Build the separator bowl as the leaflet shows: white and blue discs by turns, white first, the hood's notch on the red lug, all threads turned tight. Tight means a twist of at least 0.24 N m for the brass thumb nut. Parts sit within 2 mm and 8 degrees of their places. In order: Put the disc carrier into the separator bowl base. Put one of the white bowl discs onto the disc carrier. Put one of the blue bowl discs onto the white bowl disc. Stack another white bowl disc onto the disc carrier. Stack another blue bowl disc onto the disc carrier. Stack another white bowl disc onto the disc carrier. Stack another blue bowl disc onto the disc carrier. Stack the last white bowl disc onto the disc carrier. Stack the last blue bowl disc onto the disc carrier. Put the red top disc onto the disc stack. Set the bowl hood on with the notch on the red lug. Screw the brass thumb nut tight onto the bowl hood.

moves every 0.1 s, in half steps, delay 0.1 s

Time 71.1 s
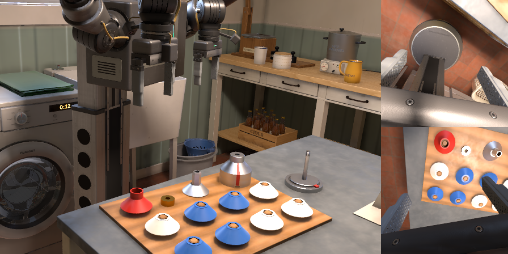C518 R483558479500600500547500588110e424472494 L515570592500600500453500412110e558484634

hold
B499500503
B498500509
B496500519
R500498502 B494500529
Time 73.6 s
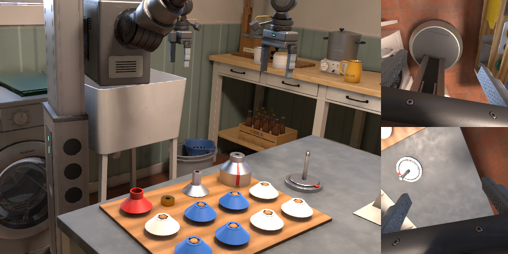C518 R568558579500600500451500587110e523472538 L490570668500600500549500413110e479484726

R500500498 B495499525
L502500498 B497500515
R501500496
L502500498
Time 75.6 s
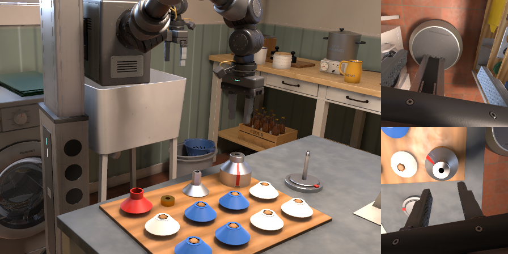C518 R533589535500600500424500565041e488488505 L487570670500600500553500415110e473484728

R405558425498484500500
R408562429500484500500
R424566443500486500500
R444568459500486502500
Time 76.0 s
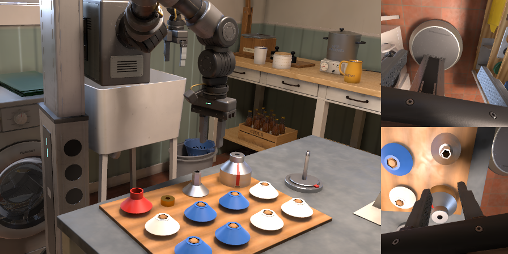C518 R515602521501600501417500556041e472492501 L487570670500600500553500415110e473484728

R468562476498488502500
R485550489498490500500
R495526497
R498508498
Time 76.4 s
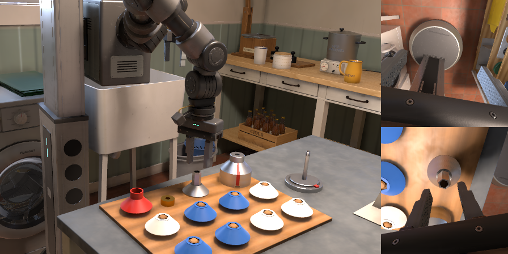C518 R511612517500600500413500550041e472497498 L487570670500600500553500415110e473484728

hold
hold
R502524498500498500500
R502548498500494500500
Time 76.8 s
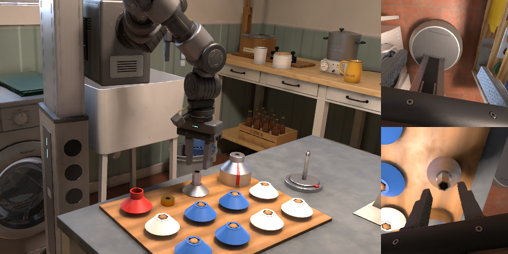C518 R511614517500600500413500550041e473498498 L487570670500600500553500415110e473484728

R502552498
R500536498500498500472
R498518500
hold
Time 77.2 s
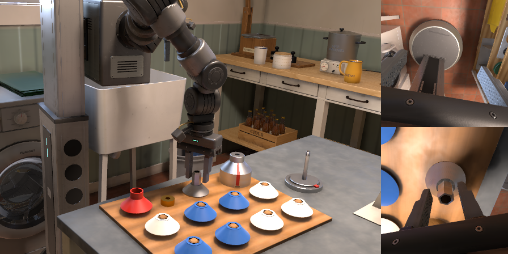C518 R511622517500600500412500547040e477504496 L487570670500600500553500415110e473484728

hold
hold
R500500498
R500496498
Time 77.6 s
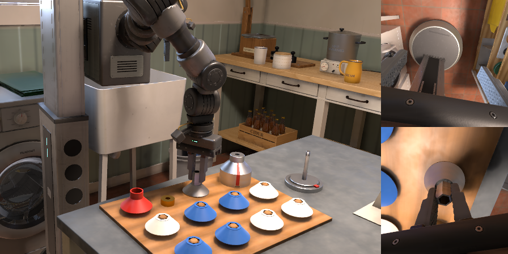C518 R511622517500600500412500547021e477504496 L487570670500600500553500415110e473484728

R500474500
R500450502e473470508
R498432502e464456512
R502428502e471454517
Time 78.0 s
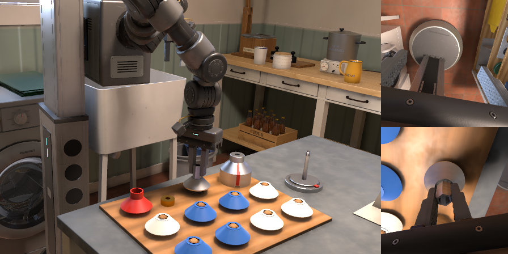C518 R511613517500600500412500548021e472499498 L487570670500600500553500415110e473484728

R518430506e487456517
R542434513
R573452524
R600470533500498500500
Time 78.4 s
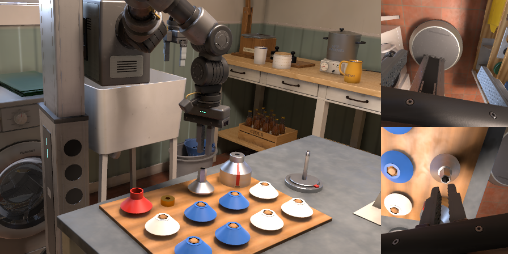C518 R519600519500600500412500548013e474491501 L487570670500600500553500415110e473484728

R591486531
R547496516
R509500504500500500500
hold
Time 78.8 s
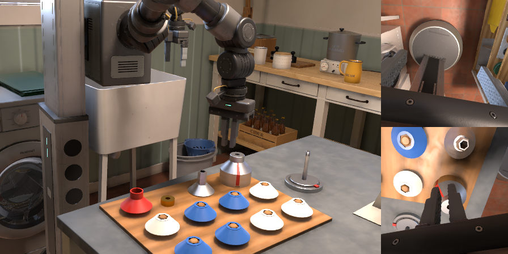C518 R531598523500600500412500547013e484493502 L487570670500600500553500415110e473484728

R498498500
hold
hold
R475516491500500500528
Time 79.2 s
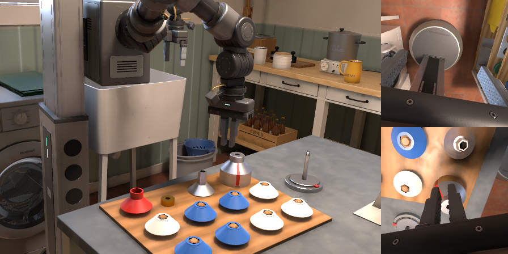C518 R530598523500600500412500547013e485493502 L487570670500600500553500415110e473484728

R447532483
R434544478
R435548478
R451546484
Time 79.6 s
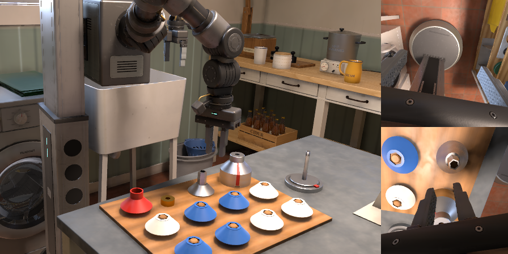C518 R519607519500600500412500547041e478494500 L487570670500600500553500415110e473484728

R469538491
R487522497
R496508499
hold
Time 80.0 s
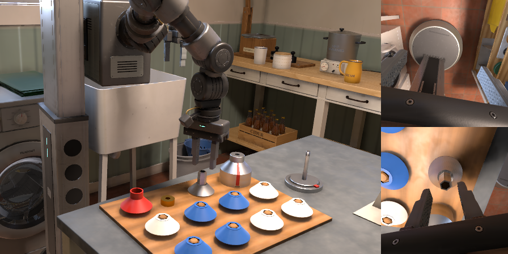C518 R515612518500600500412500547041e477497499 L487570670500600500553500415110e473484728

hold
R498518498
R498534498
R498542498500500502500
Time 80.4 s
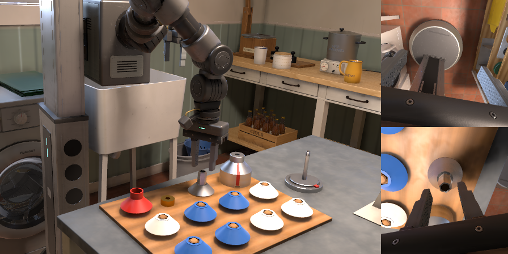C518 R514615518500600500412500547041e479499498 L487570670500600500553500415110e473484728

R500536500
R500528502
R500518500
R498510500
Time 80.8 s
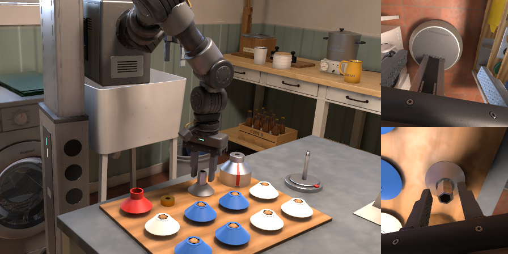C518 R514622518499600500412499547041e482503497 L487570670500600500553500415110e473484728

hold
hold
R500500500500502500472
hold
hold
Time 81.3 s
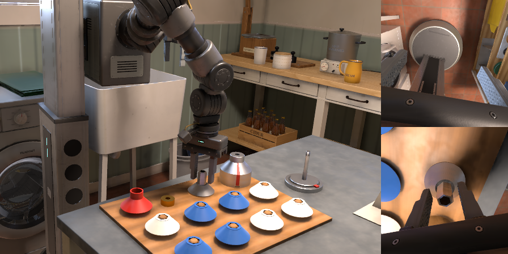C518 R514622518499600500412499547040e482504497 L487570670500600500553500415110e473484728

hold
hold
hold
R498494500
R498472500
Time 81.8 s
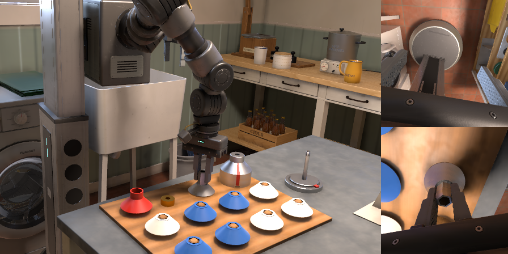C518 R514622518499600500412500548021e482503497 L487570670500600500553500415110e473484728

R500444500e469466507
R500428500
R503424503
R520428508500498500500
